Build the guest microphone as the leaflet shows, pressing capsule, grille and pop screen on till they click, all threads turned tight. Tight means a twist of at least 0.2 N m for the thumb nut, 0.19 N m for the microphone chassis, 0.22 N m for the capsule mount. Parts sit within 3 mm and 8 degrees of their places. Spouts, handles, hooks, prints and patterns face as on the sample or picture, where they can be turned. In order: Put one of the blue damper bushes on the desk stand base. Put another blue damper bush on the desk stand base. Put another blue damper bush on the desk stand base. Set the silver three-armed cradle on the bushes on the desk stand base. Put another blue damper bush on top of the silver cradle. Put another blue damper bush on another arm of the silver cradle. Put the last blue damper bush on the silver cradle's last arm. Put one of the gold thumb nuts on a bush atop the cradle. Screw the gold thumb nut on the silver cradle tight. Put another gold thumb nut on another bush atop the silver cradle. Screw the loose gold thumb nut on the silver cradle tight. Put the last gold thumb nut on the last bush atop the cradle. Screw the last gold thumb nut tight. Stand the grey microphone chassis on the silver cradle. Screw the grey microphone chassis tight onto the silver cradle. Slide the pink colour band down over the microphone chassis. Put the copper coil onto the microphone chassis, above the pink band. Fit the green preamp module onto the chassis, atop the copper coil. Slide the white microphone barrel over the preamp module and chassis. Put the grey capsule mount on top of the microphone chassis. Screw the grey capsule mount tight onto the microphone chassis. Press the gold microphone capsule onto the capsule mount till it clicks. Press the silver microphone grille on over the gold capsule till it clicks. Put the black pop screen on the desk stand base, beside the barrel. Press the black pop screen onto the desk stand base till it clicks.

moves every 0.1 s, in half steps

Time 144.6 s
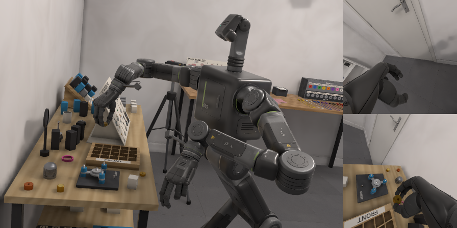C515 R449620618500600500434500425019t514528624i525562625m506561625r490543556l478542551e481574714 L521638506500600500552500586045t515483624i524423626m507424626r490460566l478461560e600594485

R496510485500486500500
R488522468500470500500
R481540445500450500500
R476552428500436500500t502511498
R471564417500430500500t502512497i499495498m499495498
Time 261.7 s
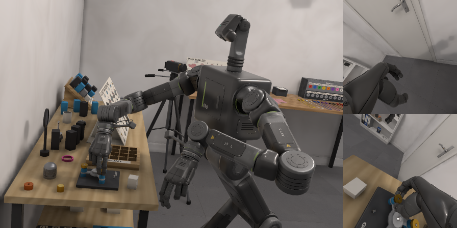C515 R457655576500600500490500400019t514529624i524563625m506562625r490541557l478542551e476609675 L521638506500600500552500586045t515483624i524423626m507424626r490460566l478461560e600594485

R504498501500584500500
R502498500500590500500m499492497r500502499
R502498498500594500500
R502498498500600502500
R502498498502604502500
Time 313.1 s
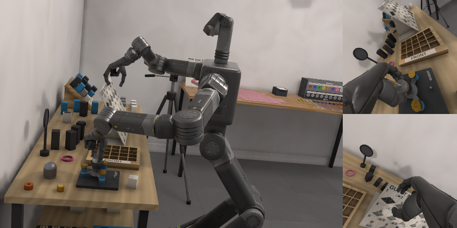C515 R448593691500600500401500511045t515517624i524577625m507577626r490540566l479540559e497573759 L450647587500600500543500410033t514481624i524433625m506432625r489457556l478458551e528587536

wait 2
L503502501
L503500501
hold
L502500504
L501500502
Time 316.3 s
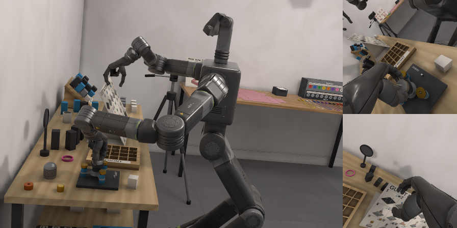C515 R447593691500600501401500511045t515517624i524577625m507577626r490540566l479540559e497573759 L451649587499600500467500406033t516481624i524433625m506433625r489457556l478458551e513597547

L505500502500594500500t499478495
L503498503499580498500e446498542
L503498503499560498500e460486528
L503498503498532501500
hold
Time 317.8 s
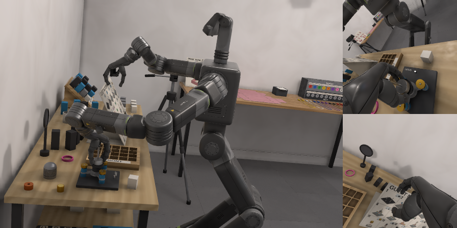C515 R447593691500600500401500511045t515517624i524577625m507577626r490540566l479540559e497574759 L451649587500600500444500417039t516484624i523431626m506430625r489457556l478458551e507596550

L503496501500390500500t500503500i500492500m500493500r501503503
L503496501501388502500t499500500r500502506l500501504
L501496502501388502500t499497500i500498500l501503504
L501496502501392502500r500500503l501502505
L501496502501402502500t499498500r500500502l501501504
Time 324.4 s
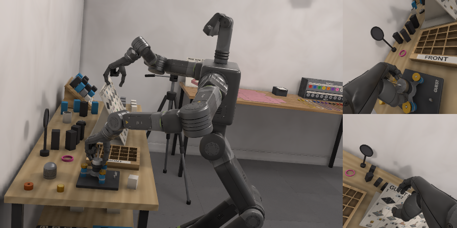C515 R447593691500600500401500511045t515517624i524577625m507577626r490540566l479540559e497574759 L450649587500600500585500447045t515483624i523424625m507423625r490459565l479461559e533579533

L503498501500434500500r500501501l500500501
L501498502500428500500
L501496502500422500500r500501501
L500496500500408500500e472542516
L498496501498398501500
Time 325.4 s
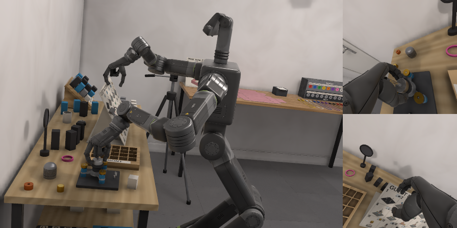C515 R447593691500600500401500511045t515517624i524577625m507577626r490540566l479540559e496574758 L450649587500600500583500556045t515483624i523424625m507423625r490460566l478461560e523596540

hold
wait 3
L503500501
hold
hold
hold
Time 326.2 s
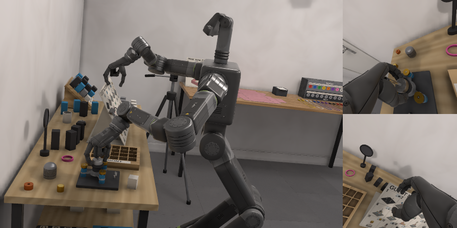C515 R447593691500600500401500511045t515517624i524577625m507577626r490540566l479540559e496574758 L450649586500600500583500556045t515483624i523424625m507423625r490460566l478461560e523596540

L501496502498494501500t500495500i500504500m500504500
L501496502498488501500i500505500
Lt500495500m500504500
Lt500496500i500504500m500504500
Lt500499500i500501500m499500500
L503498503500504500500t500491498i500503499m500503499r500500499l500500499
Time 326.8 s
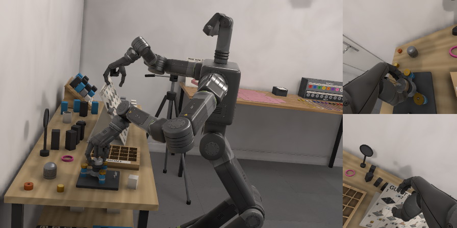C515 R447593691500600500401500511045t515517624i524577625m507577626r490540566l479540559e496574758 L450649586500600500580500560036t515479625i524428625m506427625r490460566l478461560e522597541

L503498503500522500500t501483496i499507499m500507498r500500497l501500497
L503498501500546500500t502478494i499510498m500510497
L501498502500576500500t501480495r500500497l501499497
L501498502502596499500t501479495i499511498m500511497r500500497
L503498503502600499500l500500498
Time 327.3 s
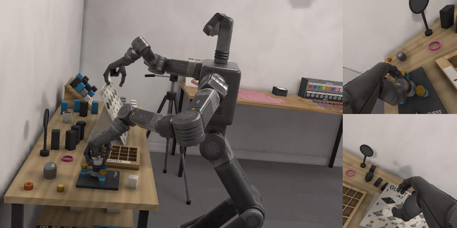C515 R447593691500600500401500511045t515517624i524577625m507577626r490540566l479540559e496574758 L450649587501600499599500515033t515477624i524429625m506428625r490460562l479460556e530586535

L503498503502594499500t501479494r500500497l500500498
L502498504500582500500
L502498504501572502500i499511497r500499497l500499498
L502498504501566502500
L502498504500564500500
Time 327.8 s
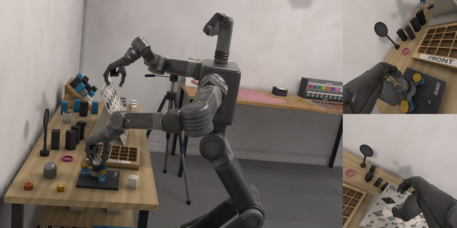C515 R447593691500600500401500511045t515517624i524577625m507577626r490540566l479540559e497574759 L450649586500600500588500452033t515478624i524430625m507429625r490459558l478460553e533579533

L502498504500570500500t502478494i499510498m499510497r500499499l500499498
L502498504500576500500
L502498504500588500500
L502498506500598500500m500509497r499499499
L502498506500606500500e431550542
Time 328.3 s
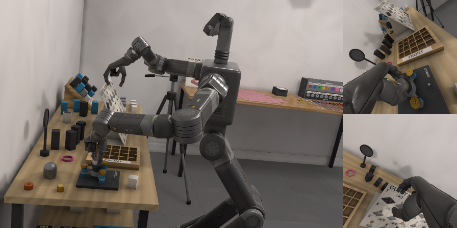C515 R447593691500600501401500511045t515517624i524577625m507577626r490540566l479540559e497574759 L450649586500600500529500404033t516478624i524430625m506429625r490458557l478459551e525588537

L504498505500612500500
L504498505500614500500
L504498505499612498500
L504496505499598498500
L504496505497574499500
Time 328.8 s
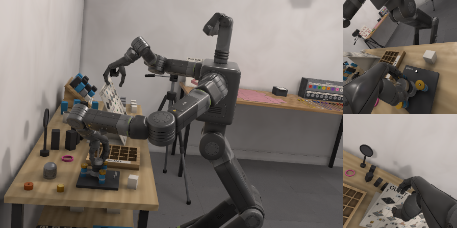C515 R447593691500600501401500511045t515517624i524577625m507577626r490540566l479540559e497573759 L450649586500600501439501420033t517478624i524430625m506430625r489458556l478459551e506596551

L504496505497544499500
Lt499478494
hold
hold
L504496505498496501500t499486498i499505499m500505499
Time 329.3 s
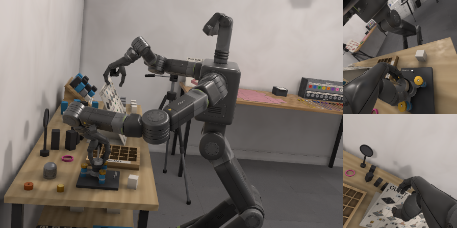C515 R447593691500600501401500511045t515517624i524577625m507577626r490540566l479540559e497573759 L450649587500600501425501433033t517479624i524430625m506430625r489458556l478459551e502596554

L504496505498488501500t500498500i500501500m500501500
L504498505500470500500t501500500i500499500m500499500e516494482
L503498503500452500500t501500500i500498500m500498500
L504498500498426501500t500500499i500497500m500497500
L504498498497406499500t501500500i500497500m500497500
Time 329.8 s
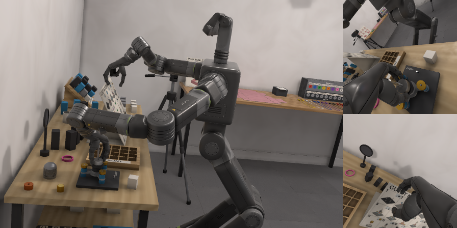C515 R447593691500600500401500511045t515517624i524577625m507577626r490540566l479540559e497573759 L450649587499600500451500413040t516483625i524428625m506428625r489458556l478459551e509595549

L504498498500394500500t501502500i500496500m500496500
L503498501500392500500t501502500
L503498501500394500500
L501498502500396500500t500499500i500499500m500499500r500500503l500501504
L500496500500406500500t499499500i500499500r500501504l500501503
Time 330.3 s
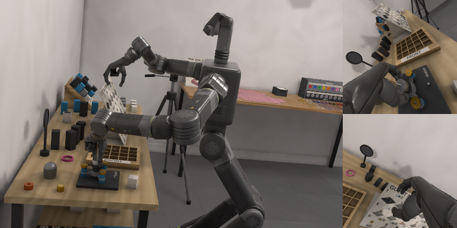C515 R447593691500600500401500511045t515517624i524577625m507577626r490540566l479540559e497573759 L450649587501600499541499409045t517485625i524424625m506424625r490458557l478459552e527586536

L503496501501418502500r500502507l501502505
L503496501501428502500t499499500l500500503
L503498503501436502500t499499500r500499503l500499503
L501496502500440500500r500500502l500500502
L503498501500440500500r500500502
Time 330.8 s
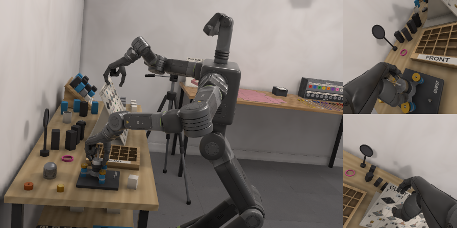C515 R447593691500600500401500511045t515517624i524577625m507577626r490540566l479540559e497573759 L450649587500600500587500450044t515483625i524424625m506424625r490459564l478460557e533579533

L503498501500432500500
L501498502500424500500l501500501
L499498503498412501500e475536513
L498496501498406501500l501500501
L498494501499418503500
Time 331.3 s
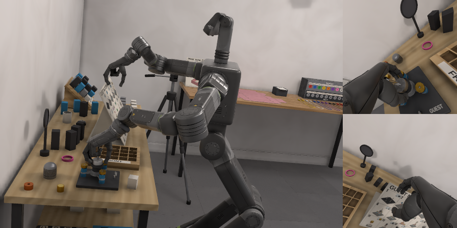C515 R447593691500600500401500511045t515517624i524577625m507577626r490540566l479540559e497573759 L450649587500600500598500518044t515483625i524424625m506424625r490459566l479460559e529586535

L500498500500438500500l500501501
L503498501500466500500
hold
hold
L503498501
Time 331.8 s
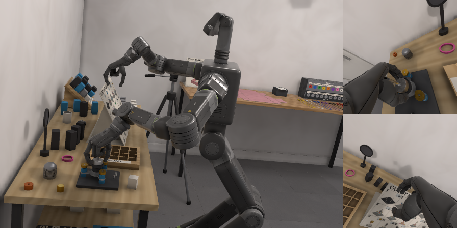C515 R447593691500600500401500511045t515517624i524577625m507577626r490540566l479540559e497573758 L450649587500600500589500546044t515483625i524424625m506424625r490459566l478461560e525592538

L503498501499498498500t500497500i500503500m500502500
L501498502499494498500t500495500i500505500m500505500
L501498502500490500500t500495500i500505500
Lt500495500i500505500m500501500
Li499502500m500501500
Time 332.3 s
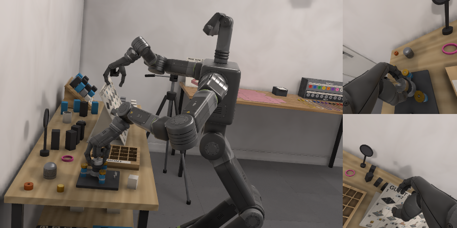C515 R447593691500600500401500511045t515517624i524577625m507577626r490540566l479540559e497573758 L450649587500600500587500550036t515479625i524428626m506427625r490459566l478461560e524593539

Lt501488498i499505499m500506499r500500498l501499498
L503498501500502500500t502481495i499509498m500510497r500500497
L503498501500522500500t502479494i499510497m500511496l501499497
L503498501500546500500t502478494i499512497m499513496r500500497
L501498502500576500500r500500497l501500498
L503498503500596500500i498511498l500500498
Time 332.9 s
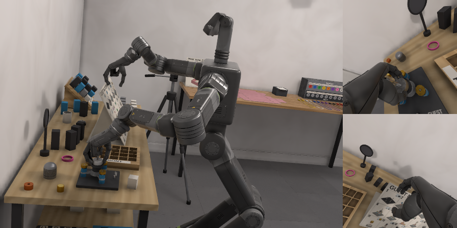C515 R447593691500600500401500511045t515517624i524577625m507577626r490540566l479540559e497573758 L450649587500600500599500512033t515477624i524430625m506428625r490459561l479460556e529587536

L503498503500596500500r500500497l500500498
L503498503500584500500m500509497l500500498
L502498504500574500500
L501498502500568500500i499512497r500499497l500499498
L501498502500566500500
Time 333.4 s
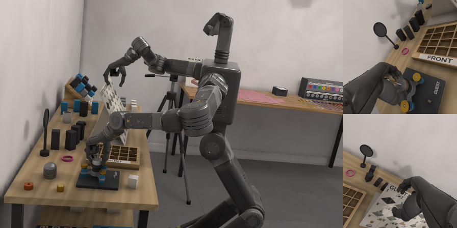C515 R447593691500600500401500511045t515517624i524577625m507577626r490540566l479540559e497573759 L450649586500600499584499445033t516477624i524430625m505429625r490459557l478459552e533578533

L502498504500566500500
L502498504500570500500t501478494r500499499l500499499
L502498504502580499500
L502498504502592499500
L502498506501606502500
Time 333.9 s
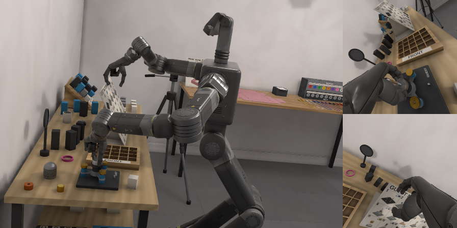C515 R447593691500600501401500511045t515517624i524577625m507577626r490540566l479540559e497573759 L450649586500600500529500404033t516477624i524430625m505429625r490458556l478458551e527586536

L504498505501612502500
L504498505500616500500e416542557
L504498505500616500500
L504498505498612501500
L504496505497596499500
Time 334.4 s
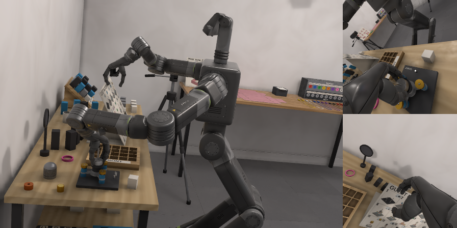C515 R447593691500600501401500511045t515517624i524577625m507577626r490540566l479540559e497574759 L450649586499600501435500424033t516478624i524430625m505430625r490458556l478458551e507595550

L504496505497574499500
L504496505497544499500
Lt499477494i499510498m501507498r500499500
hold
hold
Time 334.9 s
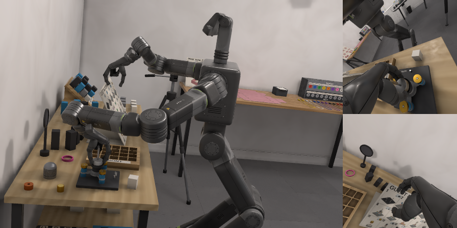C515 R447593691500600501401500511045t515517624i524577625m507577626r490540566l479540559e497573759 L450649586500600500418500443033t516478625i524430625m506430625r490457556l478458551e501596556

L504496505500494500500t498480495i499508498m500506498
L504498505500486500500t499492498i499503499m500503499
L504498505500470500500t501500500i500499500m499500500
L504496505498450501500t501501500m500499500e528494473
L503498503497424499500t501500500i500498500m500497500
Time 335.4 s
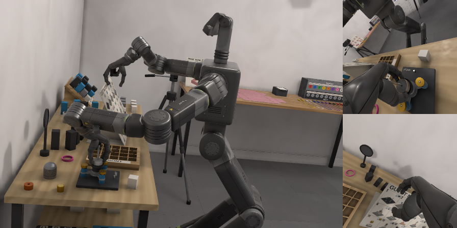C515 R447593691500600500401500511045t515517624i524577625m507577626r490540566l479540559e497573759 L450649587500600501435500424038t515482625i524430625m506429625r490457556l478458551e504596553

L504500498497402499500t501500500i500497500m500497500
L505500496500388500500t502501500i500494500m500495500
L504496498500386500500r500500503l500500503e586460436
L503496501500388500500t500501499r500502506l501502505
L501498502498390501500t499500500i499499500r500501504l501503504
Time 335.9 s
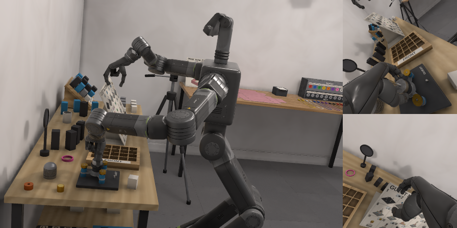C515 R448593691500600501401500511045t515517624i524577625m507577626r490540566l479540559e497574759 L451649587501600500516500401045t516484625i524424625m506424625r490458559l478459554e523589538

L501496502499400503500r500503504l501502504
L501496502501412502500r500502503l500501504
L503496501501424502500r500501503l500500503
L503498501501432502500r500500502
L503496501500436500500
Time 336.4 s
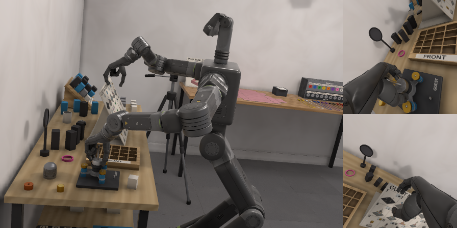C515 R447593691500600500401500511045t515517624i524577625m507577626r490540566l479540559e497574759 L450649587500600499580500440045t515484625i523423625m506424625r490460565l478461559e533579533

L503498503500436500500r500499501
L502498504500430500500
L499496503501426502500
L500498500500414500500
L499498498500400500500
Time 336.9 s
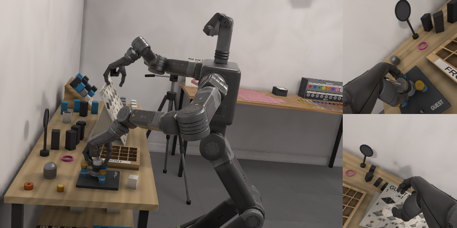C515 R447593691500600500401500511045t515517624i524577625m507577626r490540566l479540559e497574759 L451649587501600500600499500045t515484625i523423625m506424625r490459566l478461559e531583534

L500496500498408501500
L501496502498430501500
L501496502498458501500
hold
hold
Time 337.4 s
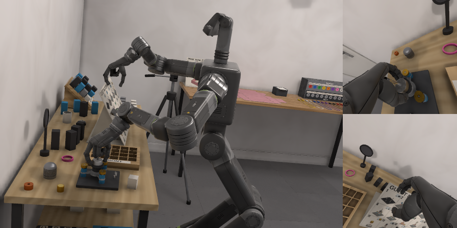C515 R447593691500600500401500511045t515517624i524577625m507577626r490540566l479540559e496574758 L450649586500600500586500550045t515484625i523423625m506424625r490459566l478461559e524594539

hold
L503498501500494500500t500498500i500502500m500501501
L503498501500488500500t500495500i500505500m500504501
Lt500494500m500505500
Lt499495500i500505500m500506500
Lt500499500i500501500m500502500
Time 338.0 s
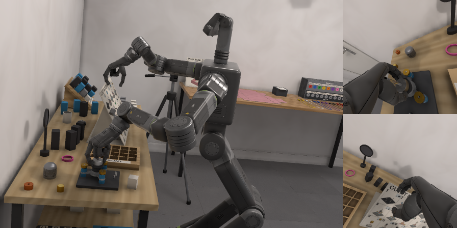C515 R447593691500600500401500511045t515517624i524577625m507577626r490540566l479540559e496574758 L450649586500600500584500555037t515479625i524428626m506427626r490459566l478461559e523595540

L502498504500504500500t500491498i500504499m500505498r500500499l501500499
L502498504500522500500t501482496i499507499m500508497r500500497l501500497
L502498504500546500500t502478494i499510498m500511496
L503498503500576500500i499509498m500512496r500500497l501500497
L503498503502598499500t502478494i499510498m500514496r500500497
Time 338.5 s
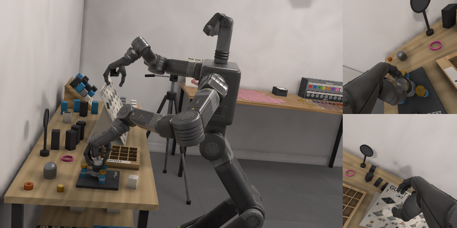C515 R447593691500600500401500511045t515517624i524577625m507577626r490540566l479540559e496574758 L450649586500600499596500526034t515478624i524429625m506427626r490460562l479461556e528588536

L503498503502598499500l500500498
L503498503502588499500r500500497l500500498
L502498504500576500500
L502498504500568500500r499499497l500499498
L502498504500564500500
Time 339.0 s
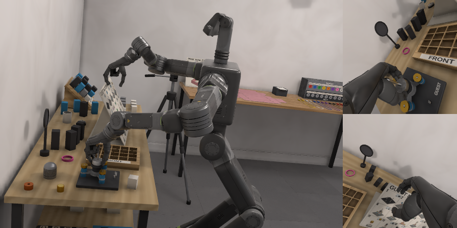C515 R447593691500600500401500511045t515517624i524577625m507577626r490540566l479540559e497574759 L450649586500600499585500448034t515478624i524430625m506427626r490459558l479460553e533579533

L503498503500564500500
L504498505500570500500r500499499l500499499
L502498506499576498500
L504498505499588498500e456542523
L504498505500602500500t503477494r500499499l500499499
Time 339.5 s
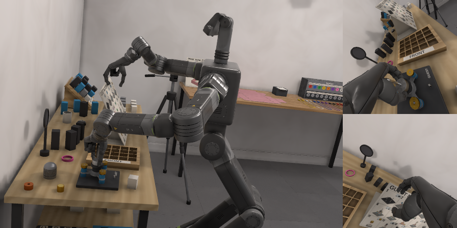C515 R447593691500600501401500511045t515517624i524577625m507577626r490540566l479540559e497574759 L450649586500600500533500406034t515478624i524430625m506428626r490458557l478459552e527585536

L504498505500610500500
L504498505499614498500
L504498505497616499500e412532563
L506498504497614499500
L505498502497596499500t501478494i499508498m500511496r500499500
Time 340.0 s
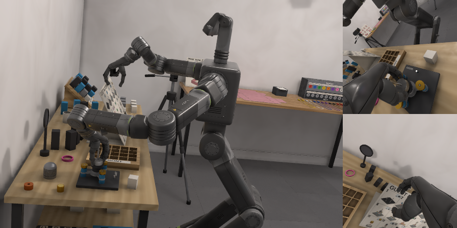C515 R447593691500600501401500511045t515517624i524577625m507577626r490540566l479540559e497573759 L450649587500600501439500421034t516479625i524431625m506429626r490458556l478458551e508595549

L505498502497574499500
L505496502498542501500
L505496502498518501500
hold
hold
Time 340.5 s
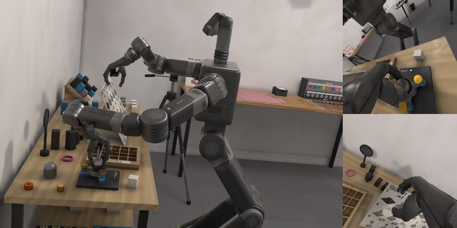C515 R447593691500600501401500511045t515517624i524577625m507577626r490540566l479540559e497573759 L451649587500600501420500439034t516479625i523431625m506429626r490457556l478458551e501596555

L503496503497494499500t500480495i499507498m500509496
L503496503497486499500t500491499i500503500m500504499
L503496503500468500500t501500500i500499500m500499500
L503498501500450500500t501501500
L503498501498422501500t501501500i500498500m500496501e550490455
